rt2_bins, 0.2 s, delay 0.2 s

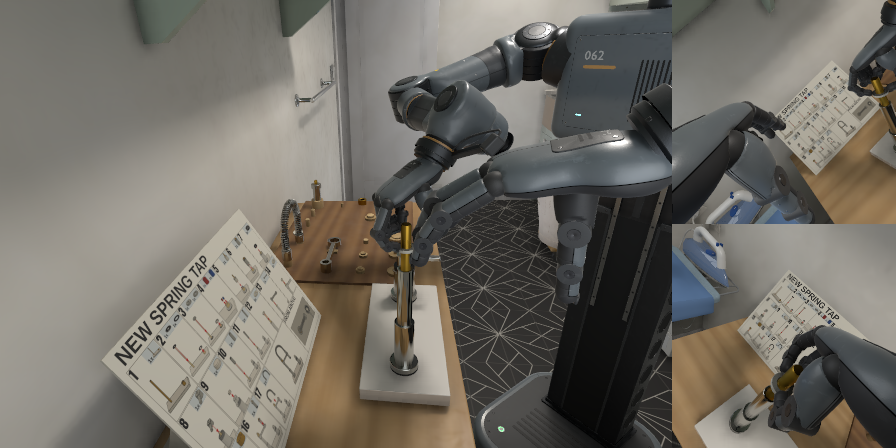R 619 -41 268, 5 13 -99, 95 -31 1, 14, tips 18 25 108, 26 66 110, 6 44 68, -13 41 60. L 717 188 387, 15 -21 -97, -55 79 -26, 96, tips 17 13 122, 29 -106 123, 6 -107 125, -18 -107 121. Base. Camera 983 374 570, -46 -78 -42, -85 53 -6

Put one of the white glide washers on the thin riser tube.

0 128 128 121 127 128 128 225 128 128 128 128 129 129 128 128 129 128 128 129 128 128 128 128 128 128 0 128 128 128 128 128 128 128 128 128 128 128 128 128 128 128
